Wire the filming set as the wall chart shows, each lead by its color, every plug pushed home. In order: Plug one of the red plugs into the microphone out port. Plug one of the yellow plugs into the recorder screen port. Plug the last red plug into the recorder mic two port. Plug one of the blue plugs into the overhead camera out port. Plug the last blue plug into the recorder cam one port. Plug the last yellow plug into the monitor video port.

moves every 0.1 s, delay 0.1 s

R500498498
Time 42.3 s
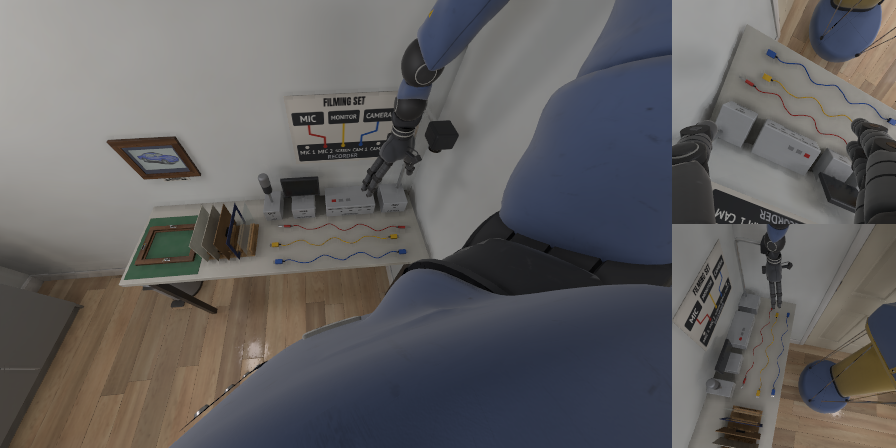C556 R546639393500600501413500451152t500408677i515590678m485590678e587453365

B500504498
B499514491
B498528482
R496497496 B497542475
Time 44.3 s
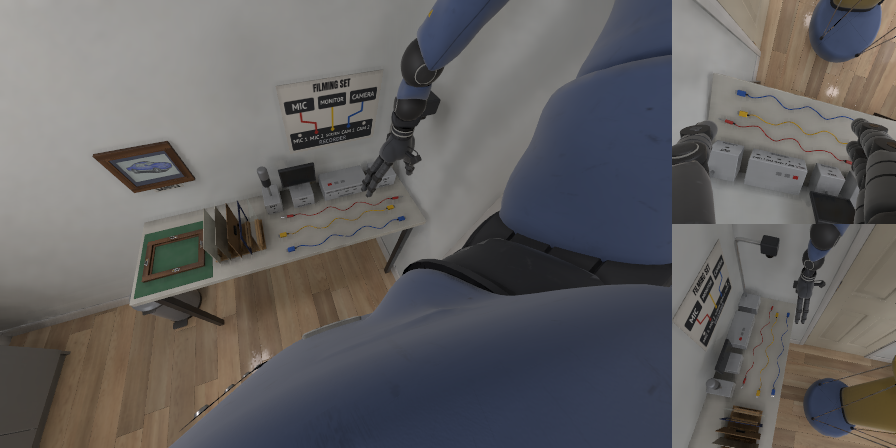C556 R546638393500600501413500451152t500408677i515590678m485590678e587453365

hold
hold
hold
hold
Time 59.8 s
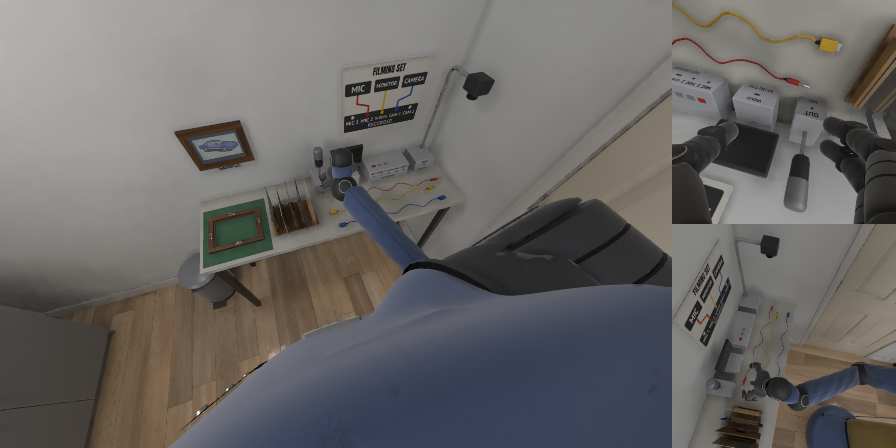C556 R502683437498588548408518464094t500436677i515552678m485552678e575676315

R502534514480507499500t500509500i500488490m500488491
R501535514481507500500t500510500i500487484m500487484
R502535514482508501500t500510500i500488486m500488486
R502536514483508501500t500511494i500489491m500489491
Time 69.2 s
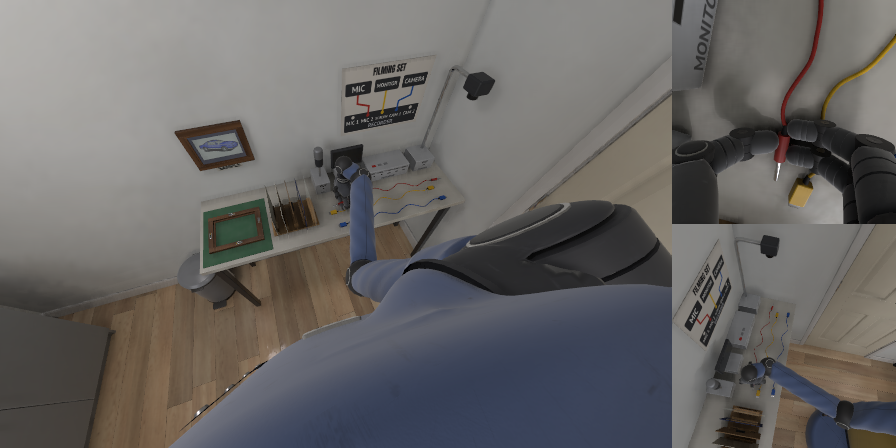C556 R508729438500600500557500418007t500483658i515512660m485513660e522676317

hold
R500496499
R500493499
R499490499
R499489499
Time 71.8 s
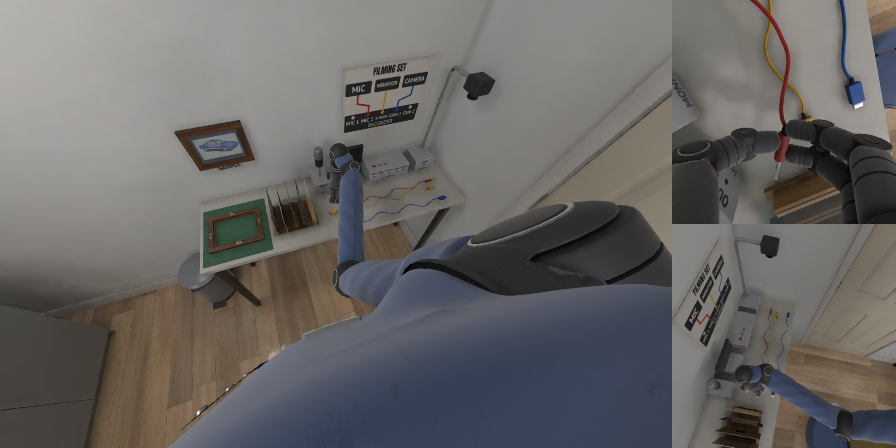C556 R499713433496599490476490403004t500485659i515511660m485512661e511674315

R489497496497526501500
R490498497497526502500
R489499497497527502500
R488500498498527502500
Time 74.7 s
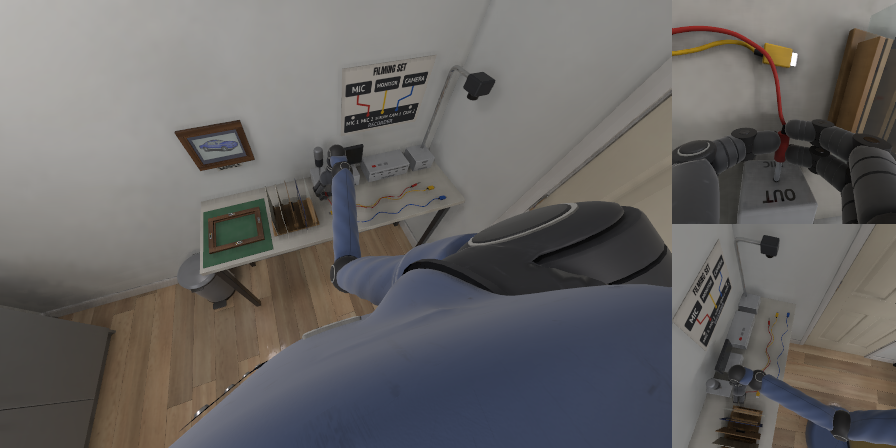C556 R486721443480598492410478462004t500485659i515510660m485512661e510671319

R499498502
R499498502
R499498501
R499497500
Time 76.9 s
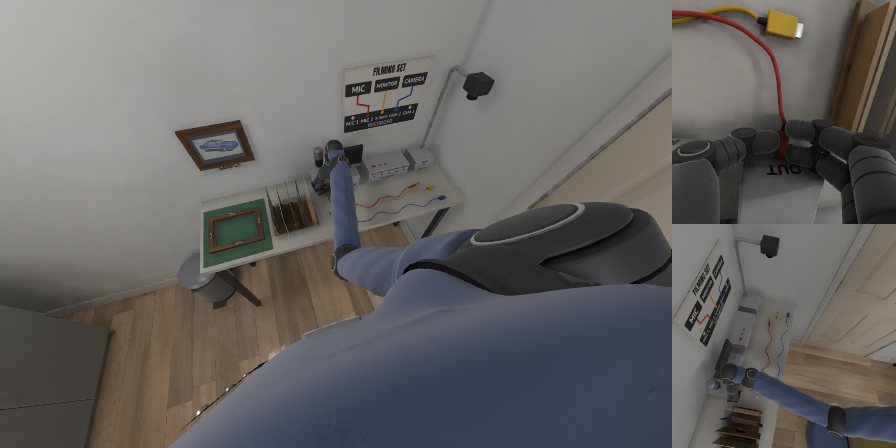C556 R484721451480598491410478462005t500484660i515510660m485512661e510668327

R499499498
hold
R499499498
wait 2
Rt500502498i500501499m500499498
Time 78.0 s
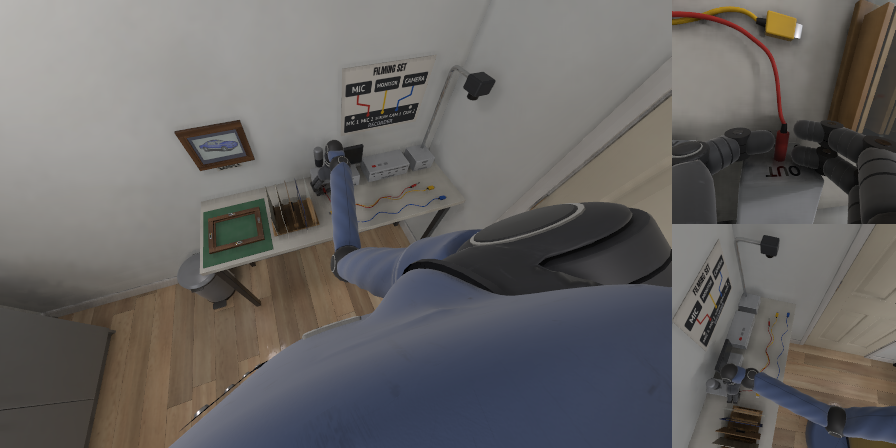C556 R484721449480598491410478462020t500478659i515520660m485520660e510668326

Rm500501500
Rm500499500
hold
R500497499
R500490498
R502483498
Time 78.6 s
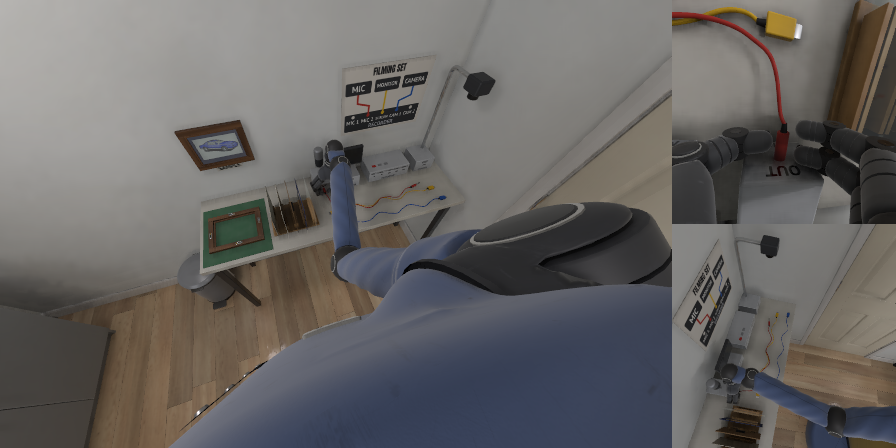C556 R484719449480598491410478462023t500476659i515521660m485522660e510668326

R513478497501505499500
R525479496501510498500
R536486494500515498500
R541494493500518498500
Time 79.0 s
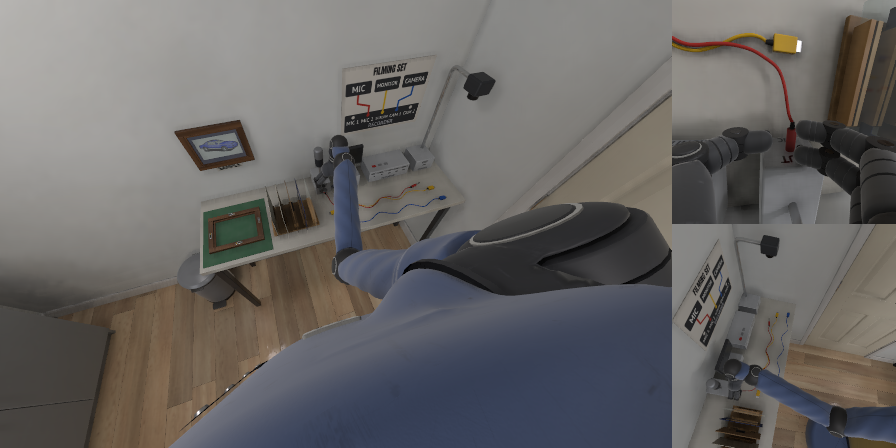C556 R491712449481598494407480471023t500476659i515521660m485522660e511669324

R542500493500519497500
R540500493500520497500
R539499494500522497500
R537499493500522497500
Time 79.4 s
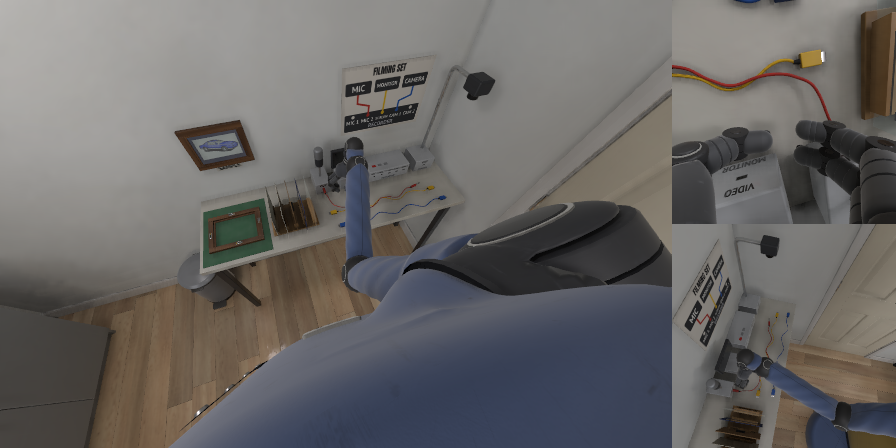C556 R508712446483599499401483498023t500476659i515521660m485522660e519674319

R537499494500523496500e532508493
R537499494499523496500e534507495
R537499494499523497500
R536499494499523497500
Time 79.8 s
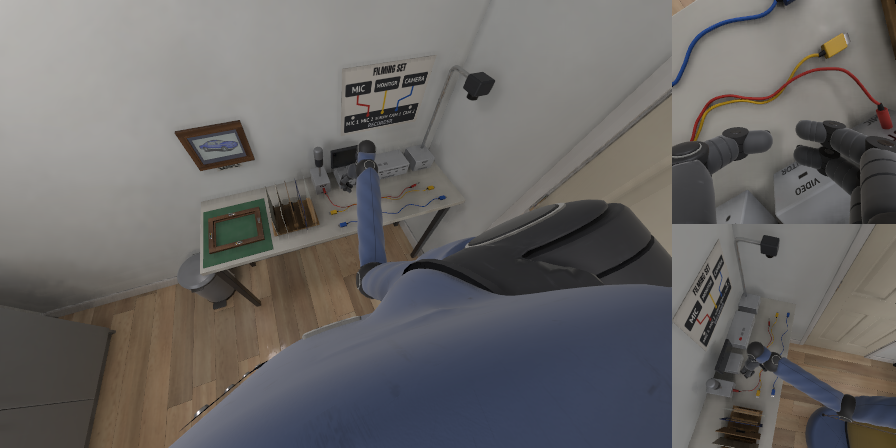C556 R524713445488599503406488531023t500476659i515521660m485522660e531677315

R536499494499522497500
R536499494498522497500
R537499494498522497500
R538499494498522497500
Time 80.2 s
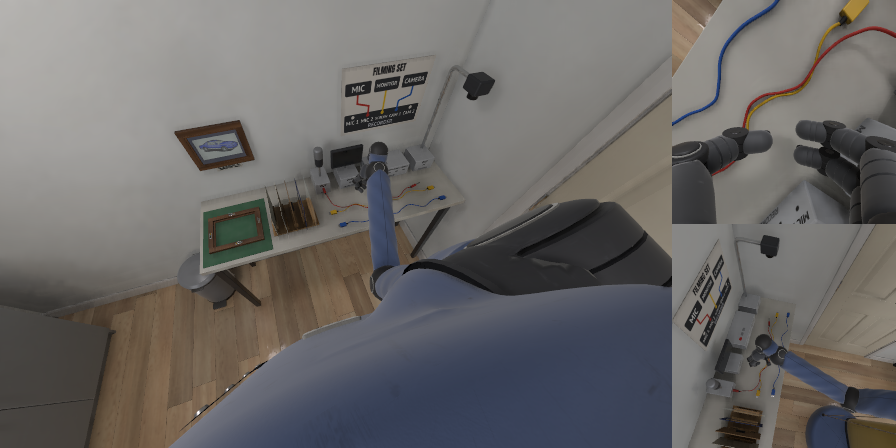C556 R541713442494600504423493563023t500476659i515521660m485522660e545679313

R539499494498522497500
R539499494498521498500
R541500494498519498500
R540500494498517499500
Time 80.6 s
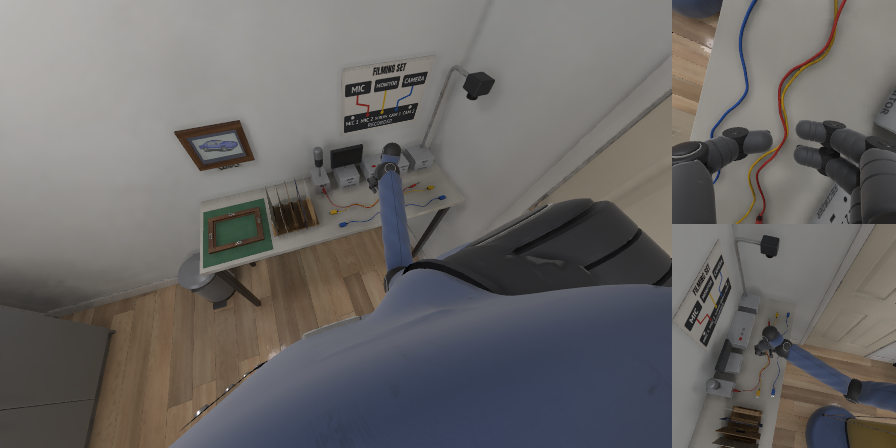C556 R556713441498600503443497582023t500476659i515521660m485522660e554679312

R537499494498514499500
R531499495498510499500
R523499496499506499500
R517499497
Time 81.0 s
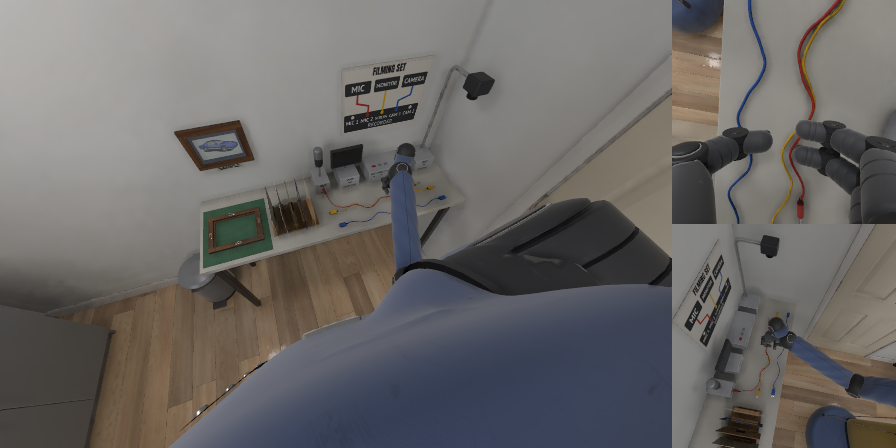C556 R570714439499600500459500591023t500476659i515521660m485522660e561679313

R508499497
hold
hold
hold
B500499500
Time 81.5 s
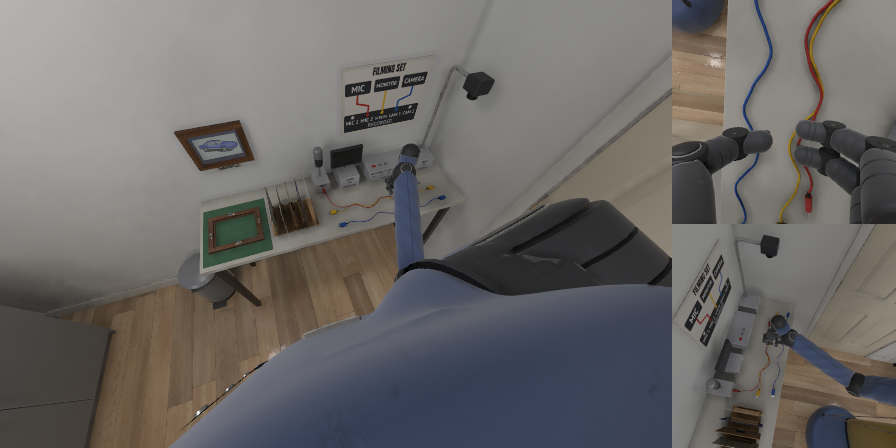C556 R574714438499600500460500592023t500476659i515521660m485522660e562679312

B500493500
B499485500
B498478501
B498471501
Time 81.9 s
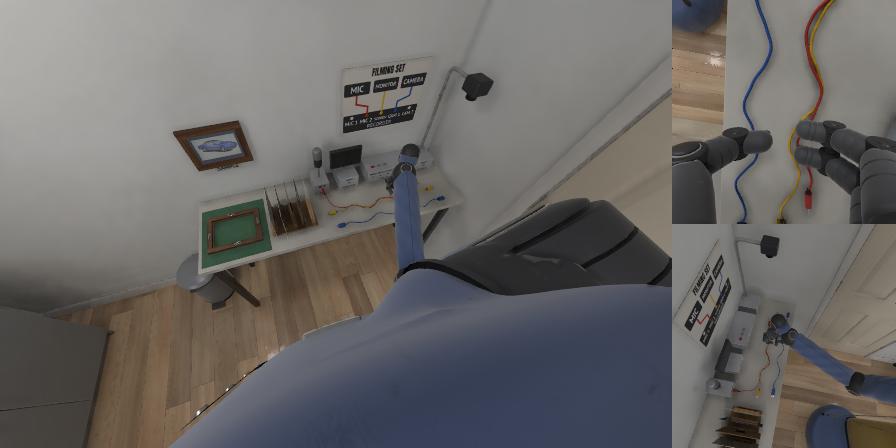C556 R575714439500600500460500592023t500476659i515521660m485522660e565679314

B498464500
B498459500
R499498499 B497455500
B497453500
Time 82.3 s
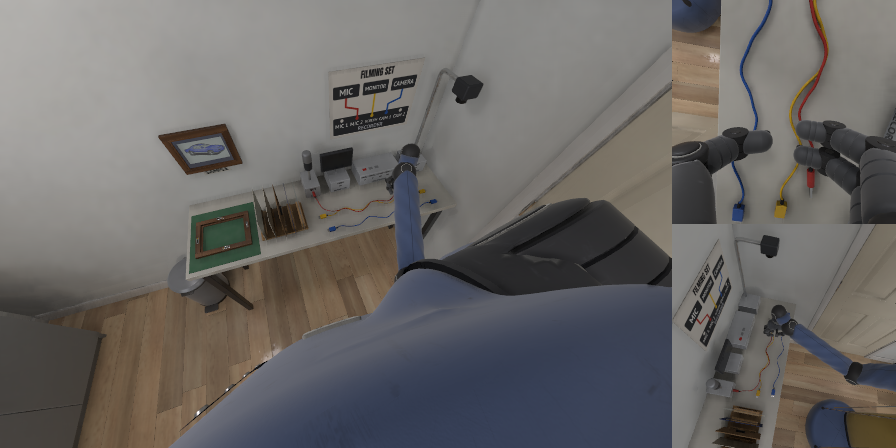C556 R574714439500600500460500592023t500476659i515521660m485522660e565679314

B497452500
B497453501
B497454501
B498458500
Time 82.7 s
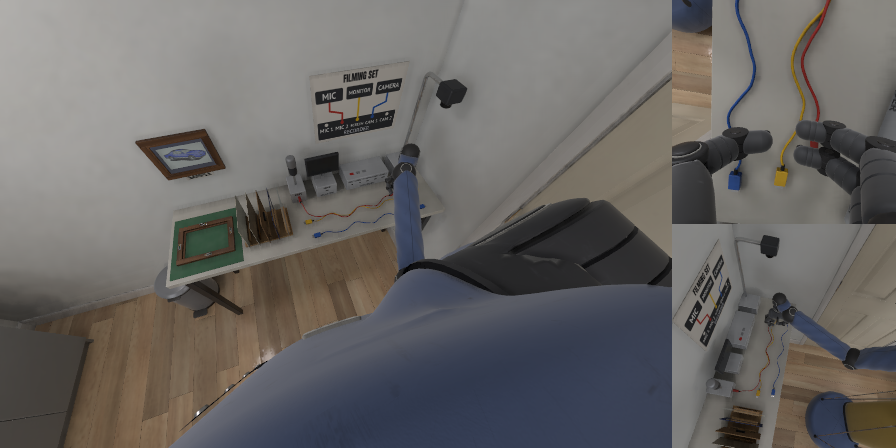C556 R574714439500600500460500592023t500476659i515521660m485522660e562679312

B498463500
B498468500
B498475500
B499483500
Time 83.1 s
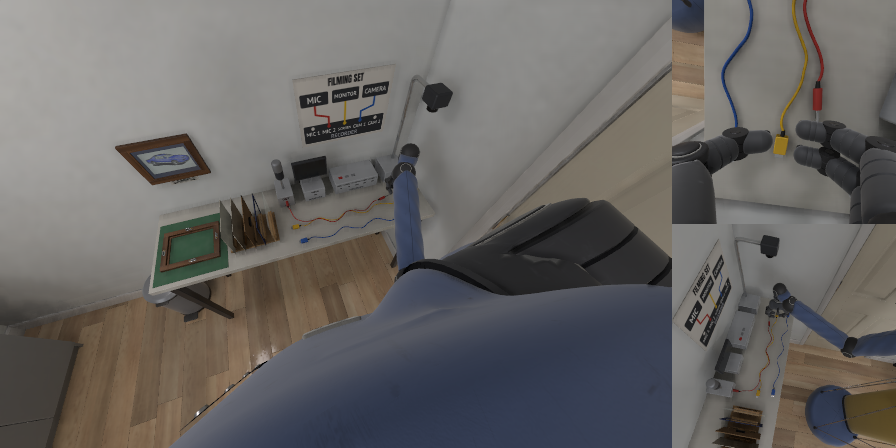C556 R573714438499600500460500592023t500476659i515521660m485522660e562679312

B500491500
hold
hold
hold
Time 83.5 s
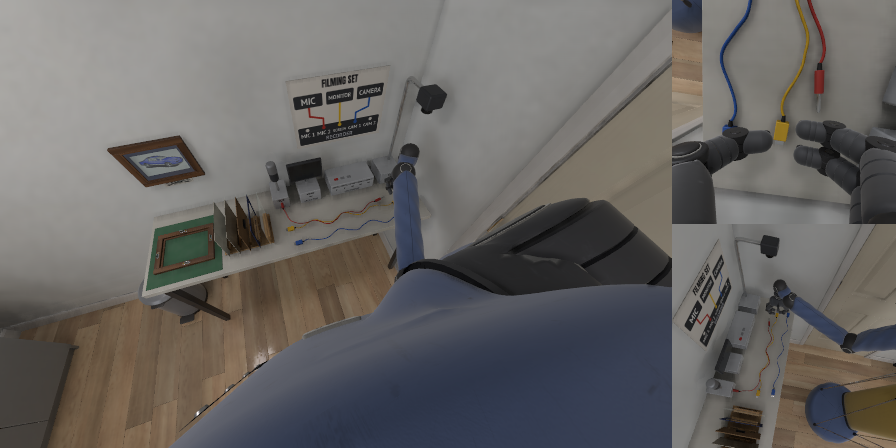C556 R573714438499600500460500592023t500476659i515521660m485522660e562679312

hold
R501500499i500501500m500501500
R501504499t500495500i500506500m500506500
R502509500
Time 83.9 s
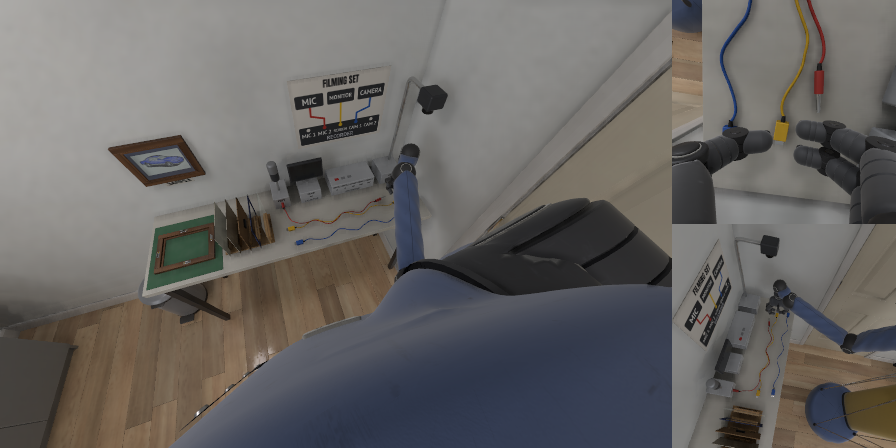C556 R573714439499600500460500592023t500476659i515522660m485522660e562679312

R504516500500499500500
R505521500500498500500
R505522500
R504519500501499499500
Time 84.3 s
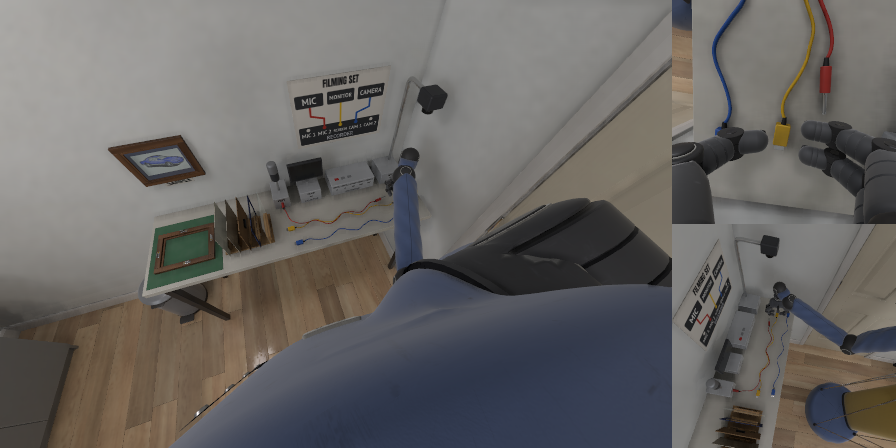C556 R575721439499600499458500591033t500472659i515527660m485527660e561679312

R502515499501499499500
R501512498
R500508499
R499505499
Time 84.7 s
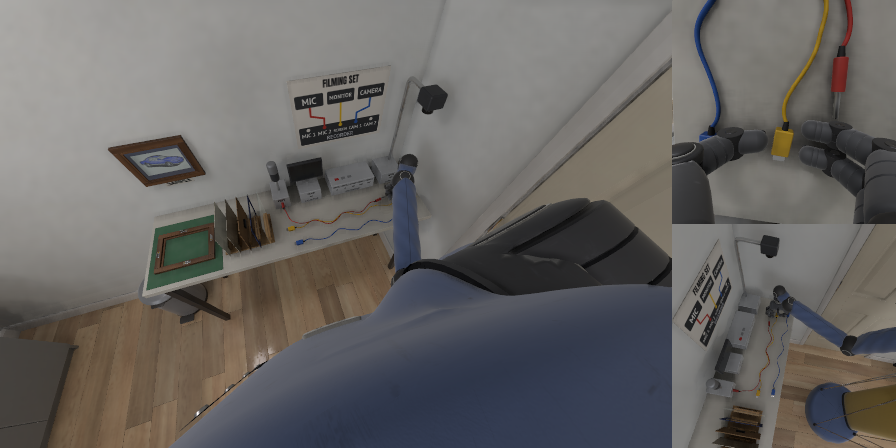C556 R576729439500600500457500590033t500472659i515527660m485528660e559680311

hold
hold
R499499498t500511500i500492500m500492500
R499498498t500513500i500489500m500488500
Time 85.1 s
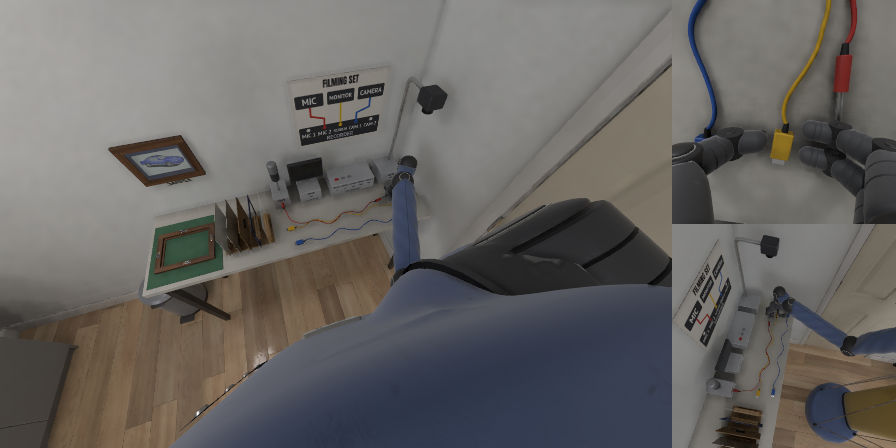C556 R576730440500600500457500590033t500472658i515527660m485527660e559680311

Ri500489500m500488500
Rt500500499i500499499m500499499
Rt500503496i500498498m500497497
Rt500509493i500495496m500493495
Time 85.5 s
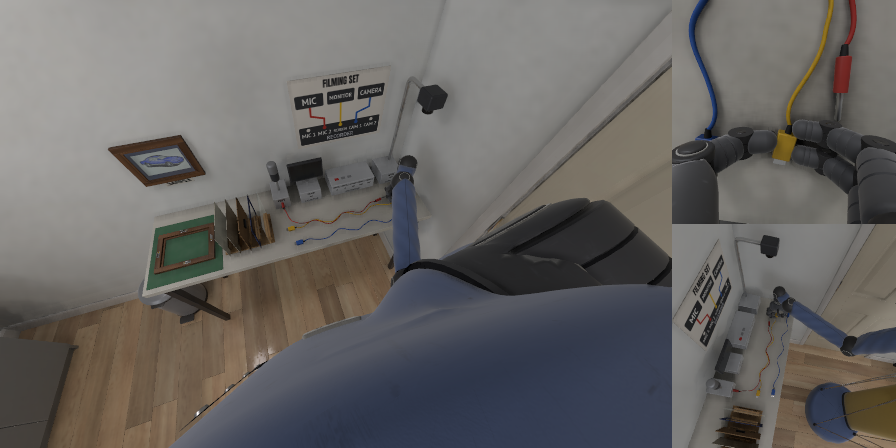C556 R576730439500600500457500590016t500481658i515518659m485519660e559680311

Rt500510494i500493496m500492496
R500497499t500512495i500491497m500489496
R500495499i500491497
R500492499t500512494
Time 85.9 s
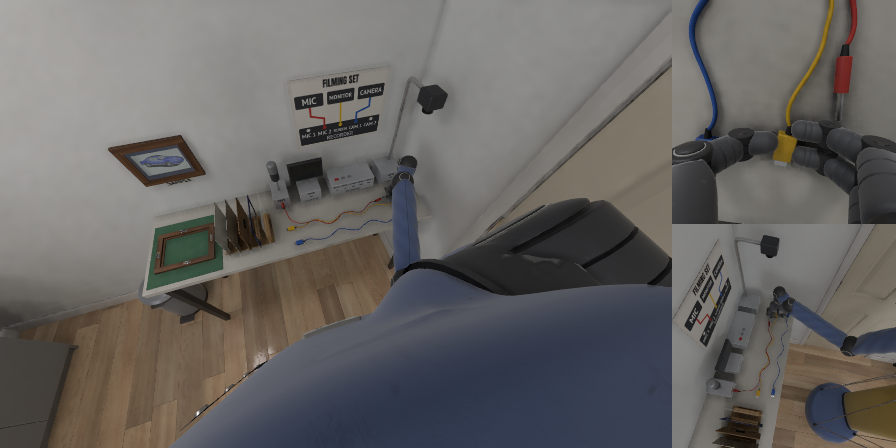C556 R576729439500600500457500590013t500483657i515516658m485519659e559680311

R500489499t500512493i500491496m500488495
R500487499
R499486499
R499486499
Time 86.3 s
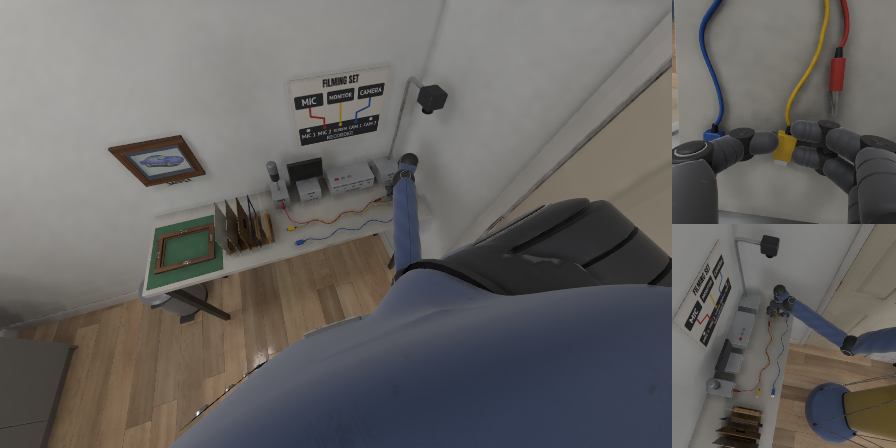C556 R576726439500600500457500590012t500483658i515516658m485519660e560680311

R500488499
R500491499
R500494499t500511494m500489495
hold
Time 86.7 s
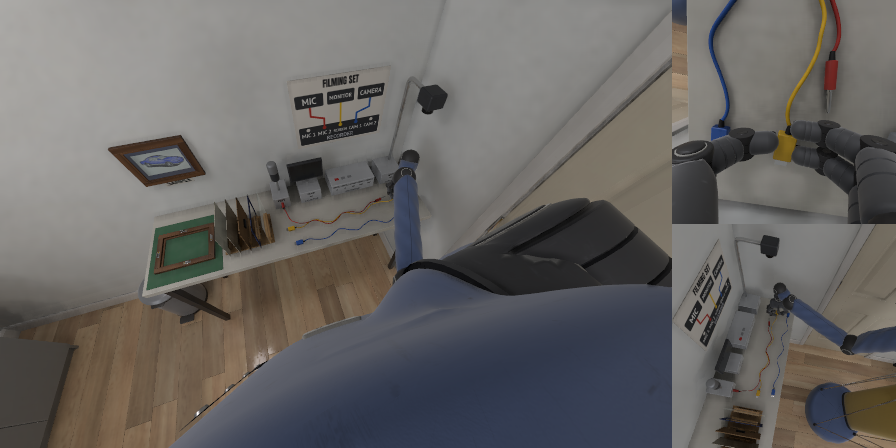C556 R576722439500600500457500590012t500483658i515516658m485519660e561679312

hold
Ri500492497
R499497499
R496495499500498500500
R492492500500494500500
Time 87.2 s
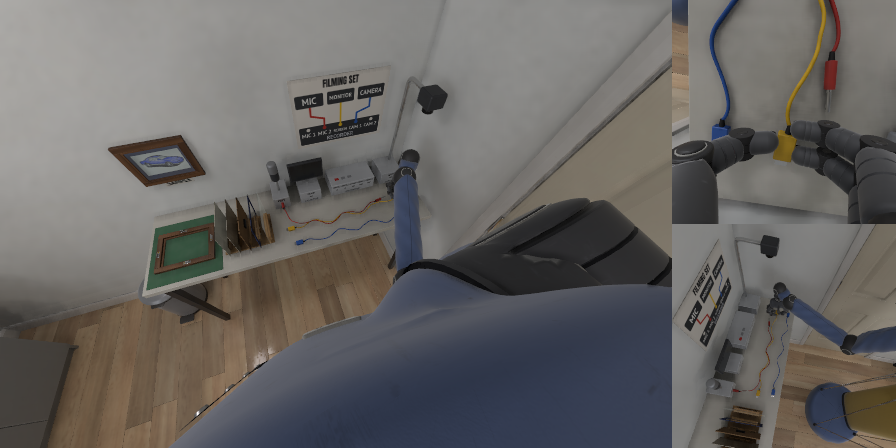C556 R576722439500600500457500590012t500483658i515516659m485519660e561679312

R486488500500490500500
R481484500500486500500
R477485500500482499500
R476487501500479499500
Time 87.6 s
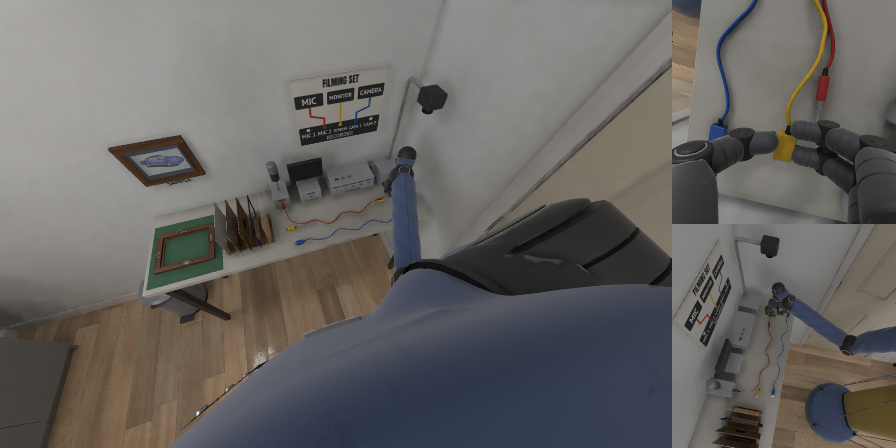C556 R571717440500600500445500584012t500483658i515516659m485519660e559679312

R477490501500478500500
R477492501500478500500
R477495501500477500500t500511495m500489496
R477496501500477500500
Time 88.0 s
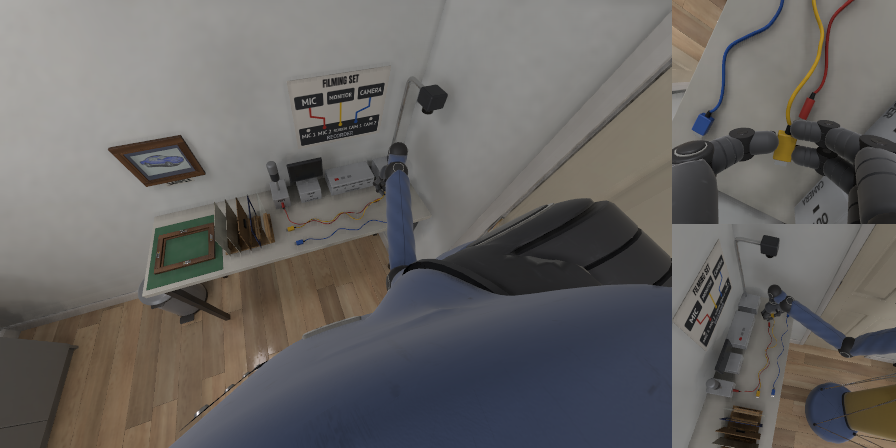C556 R561714440501600500422501563012t500483658i515516659m485519660e555679313

R477497501500477500500
R477498500500477500500
R478498500500477500500
R478498501501477500500
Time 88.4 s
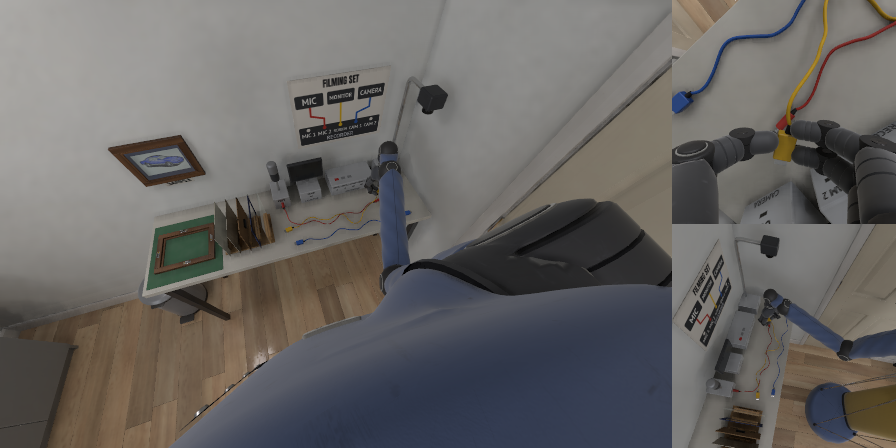C556 R551713441501600500404501529012t500483658i515516659m485519660e548679314

R477498501501477500500t500510495i500493497m500490496
R476499501501477500500
R476498501501478499500
R476499501500478499500
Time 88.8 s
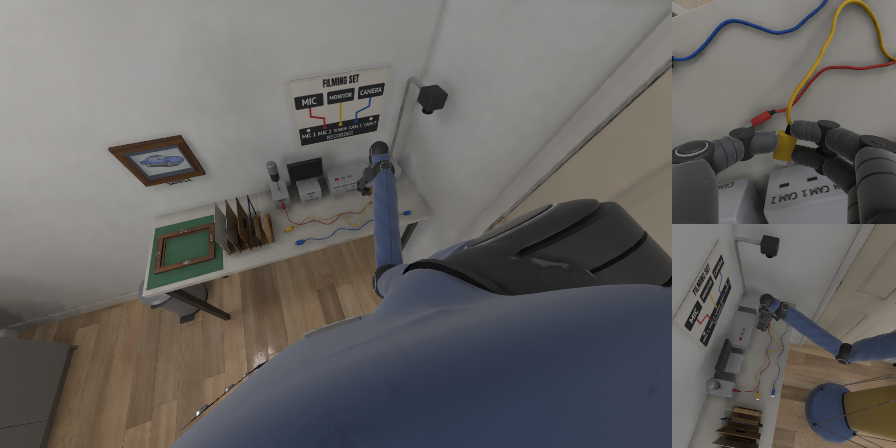C556 R541713442501600502400501496012t500483658i515516659m485519660e543679314

R475500501500479500500
R475502503501480501500
R478504505501483500500
R482507507501486500500
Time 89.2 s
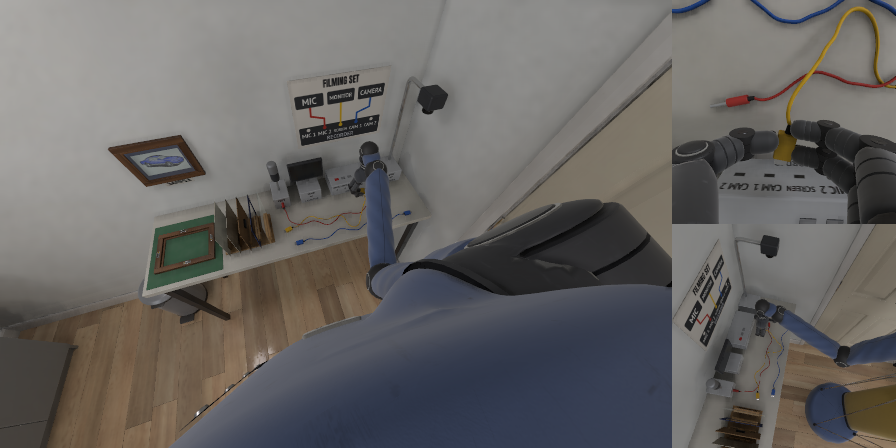C556 R532714443501600503405502470012t500483658i515516659m485519660e538678315

R487510508500491500500
R492511508500495501500
R496508507
R497505504
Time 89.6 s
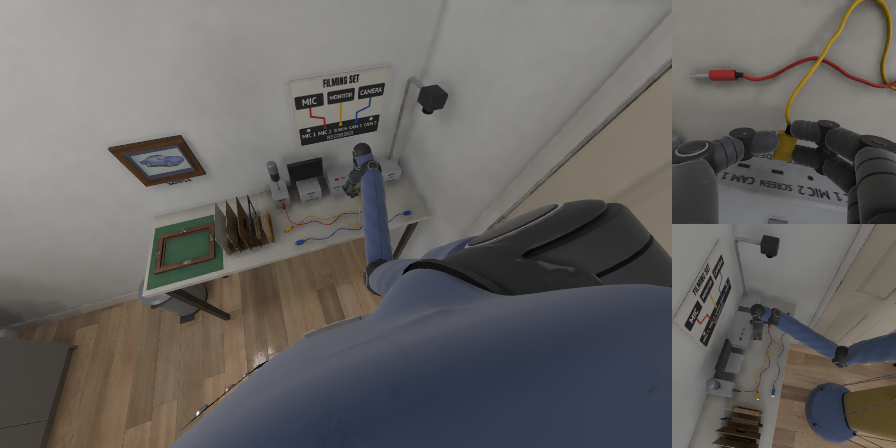C556 R527718447501600503410502456012t500483658i515516659m485519660e537677318

R498501501
hold
hold
hold
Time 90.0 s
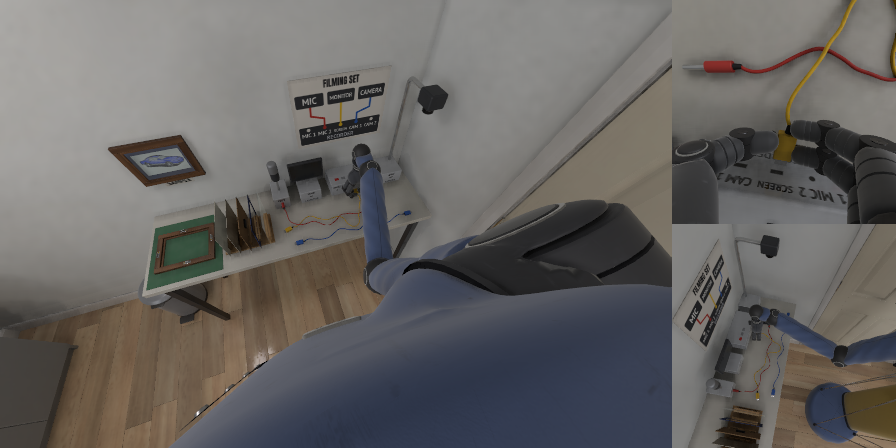C556 R526720448500600503410502456012t500483658i515516659m485519660e537677319

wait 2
R500499499500500499500
R501499499
R501498499
hold
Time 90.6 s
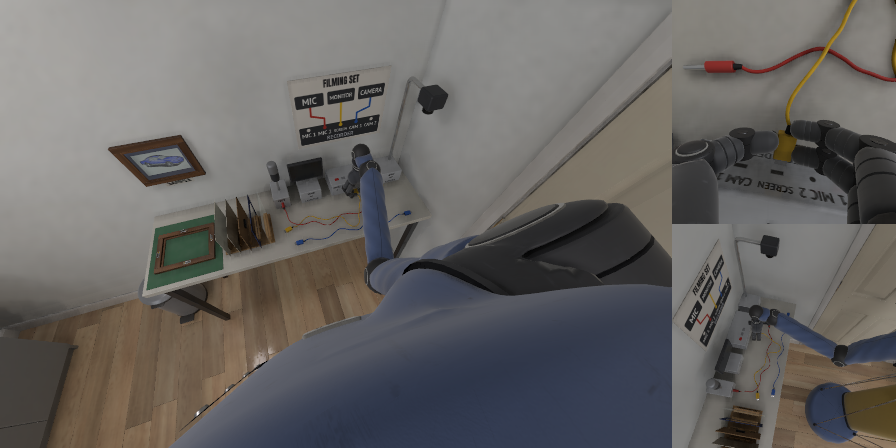C556 R526720448501600503410503456012t500483658i515516659m485519660e538677319

hold
hold
R498498502499499501500
R498497506498499501500
R498497506498499501500
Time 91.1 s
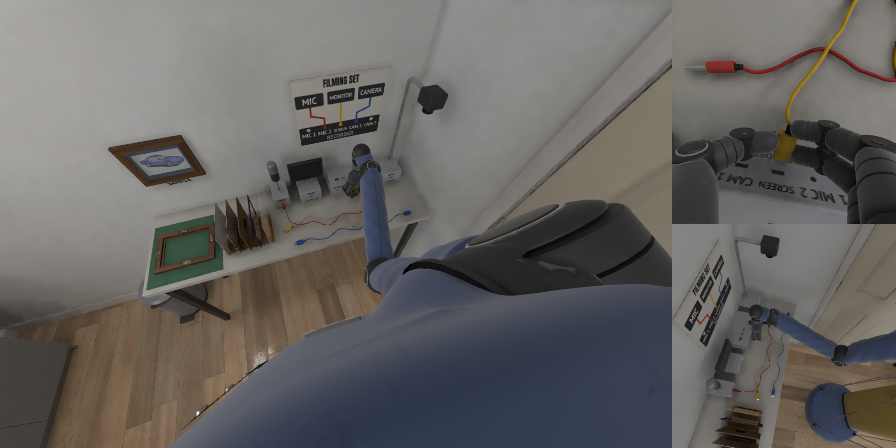C556 R526720449501600503411502455012t500483658i515516659m485519660e537677320

R499499504
R498500502
R499500502
R499500501
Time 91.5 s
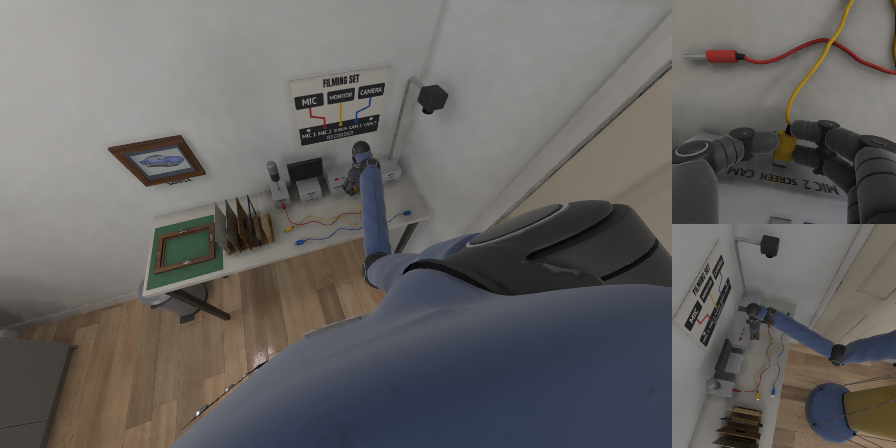C556 R525720451500600501411500454012t500483658i515516659m485519660e536675323

R499500501
hold
R499499500
R499498500
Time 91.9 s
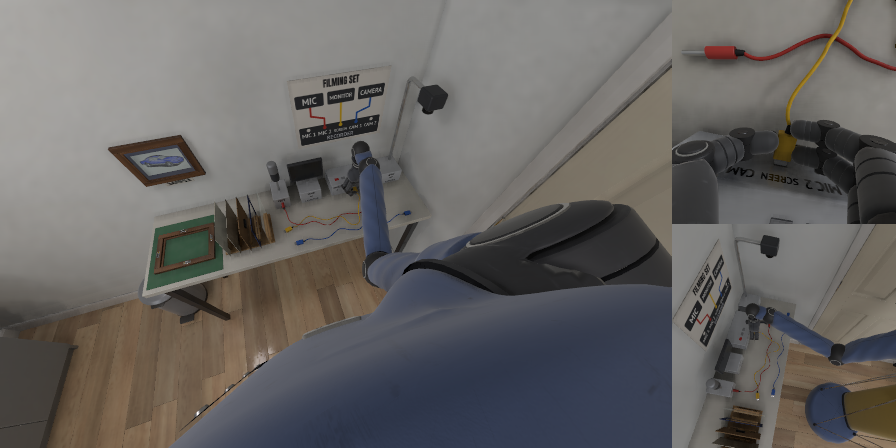C556 R525721452500600501411500454012t500483658i515516659m485519660e536675324

R499497500
Rt500509495
R499497500
Ri500494497
hold
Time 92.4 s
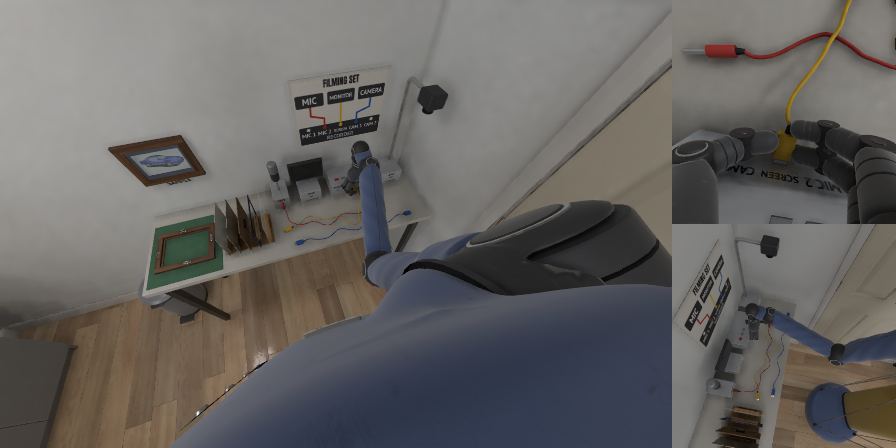C556 R525721453500600501411500454012t500483658i515516659m485519661e536674324

hold
R500497499499502500500
R499496500499503499500
R499497503499502499500
R498497505
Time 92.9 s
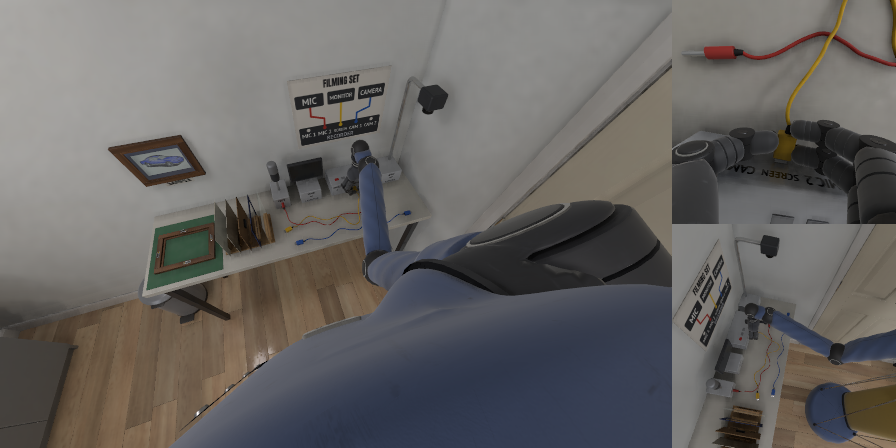C556 R525721453501600499410500457012t500483658i515516659m485519661e536674325

R498497507
R498498507
hold
R499497503
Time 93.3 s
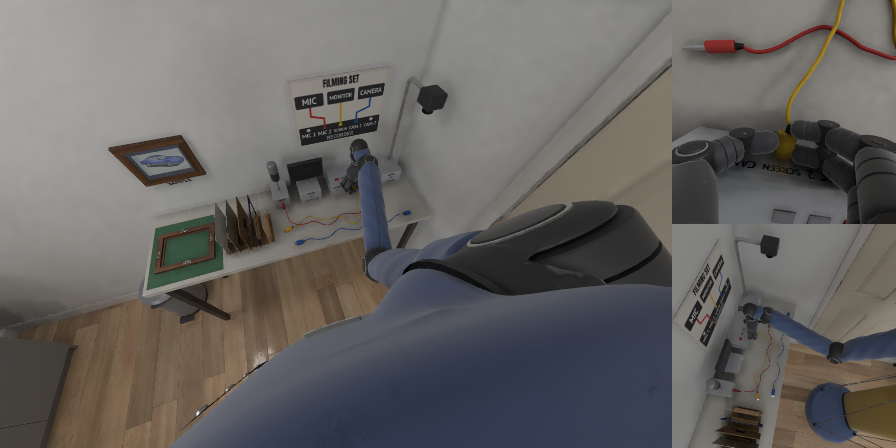C556 R524721455501600499410500457012t500483658i515516659m485519661e536673328

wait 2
R499497502
R500497500
R500497499
R500497498
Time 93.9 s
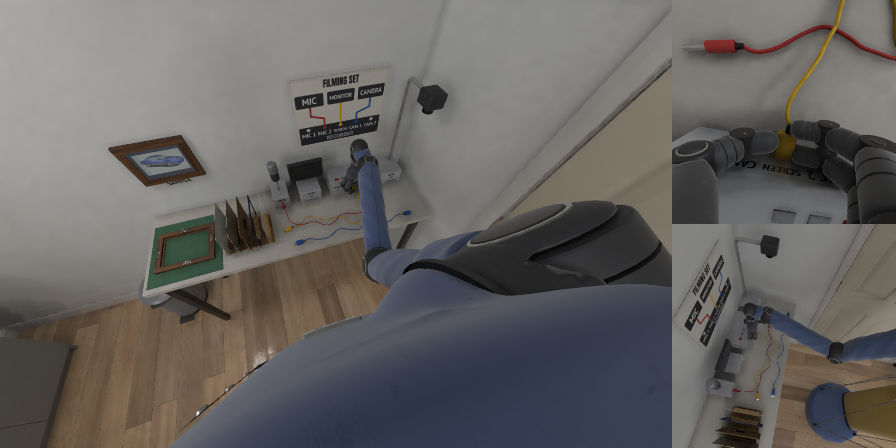C556 R524721454501600499410500457012t500483658i515516659m485519661e536673327

hold
R500497498
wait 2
Rt500508496i500495498m500492496
Rt500501498i500500499m500497498
Rt500494500i500506501m500503499
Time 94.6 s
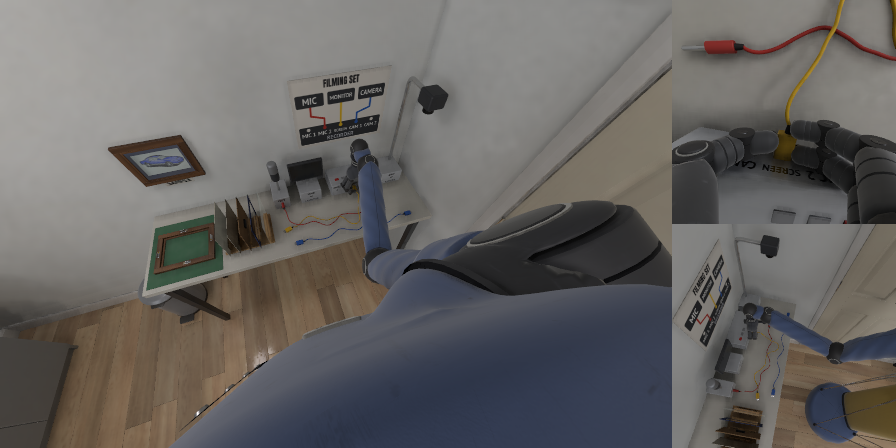C556 R525721454501600499410500457012t500483659i515516659m485519661e536673326

Rt500492500i500508501m500505499
Rt500492500i500509501m500505499
Rt500496500i500505500
Ri500502500m500501500
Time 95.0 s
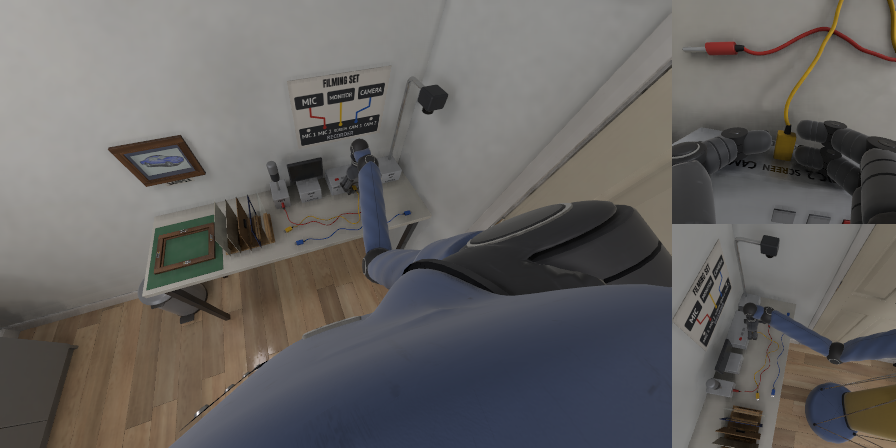C556 R525720454501600499410500457028t500474658i515524660m485524660e536673326

hold
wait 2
R500494499
R500487498
R504481497500505500500
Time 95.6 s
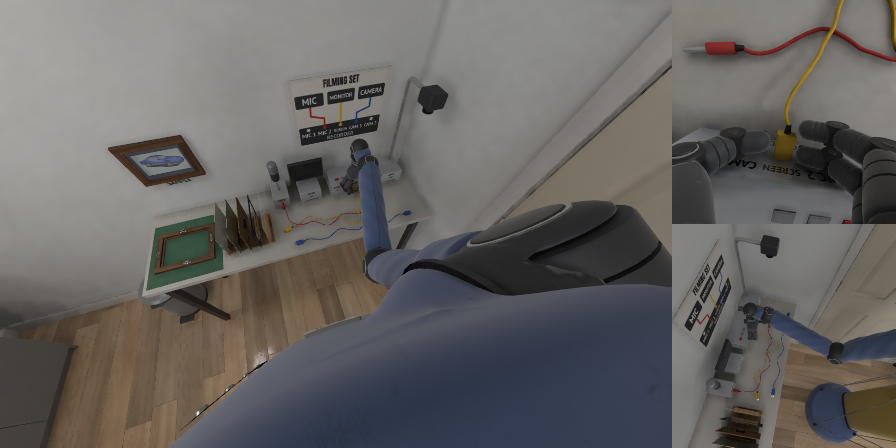C556 R525719454501600499410500457028t500474658i515524660m485524660e536673326

R510480494500513500500
R516484492500521500500e510502497
R519491490500526500500e514504495
R520496490500529500500e516504494
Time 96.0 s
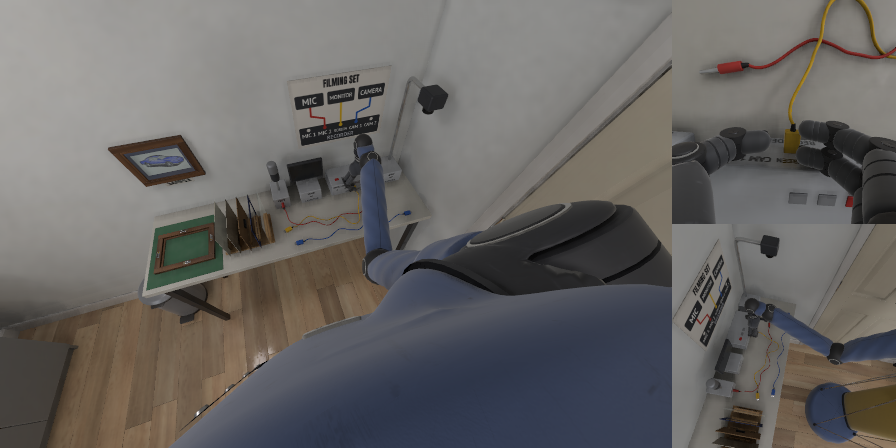C556 R530713452500600499403500477028t500474658i515525660m485524660e539675324

R519499490500530500500
R518499491500530500500
R517500491500531500500
R517500491500531500500
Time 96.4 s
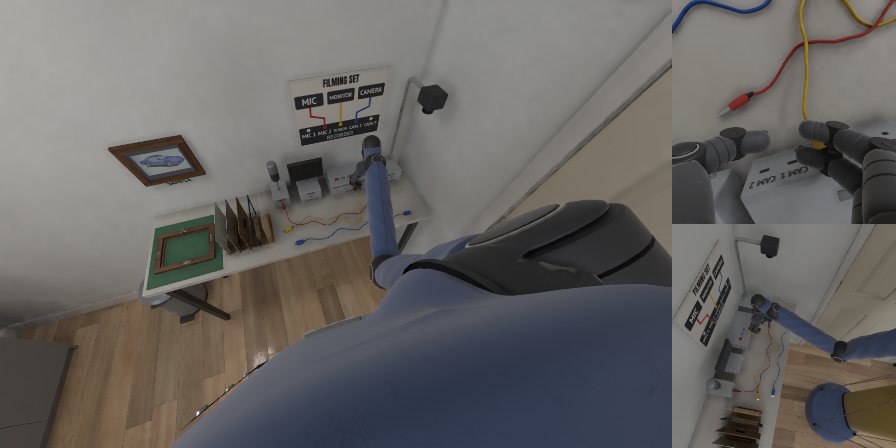C556 R536713449500600499401500515028t500474658i515525660m485524660e543676322

R518501491500530500500
R519502490500529499500
R518503491501529499500
R517504491500526500500
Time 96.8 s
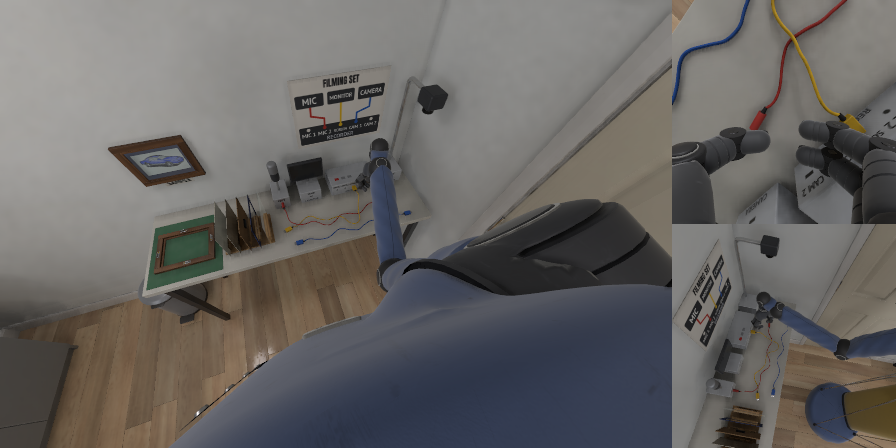C556 R545714445500600500420500560028t500474658i515525660m485524660e551678317

R517505491500521500500
R514503493500515500500
R511503494500509499500
R507502495500504499500
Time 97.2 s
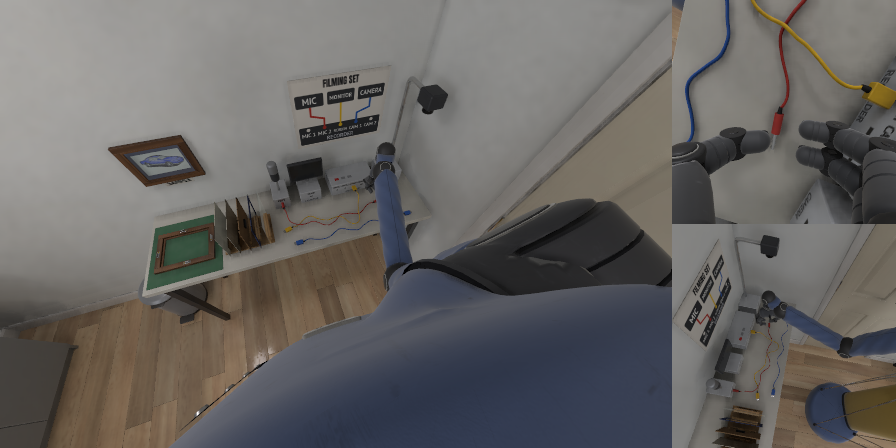C556 R551716443499600500439500579028t500474658i515524660m485524660e554679315

hold
hold
hold
hold
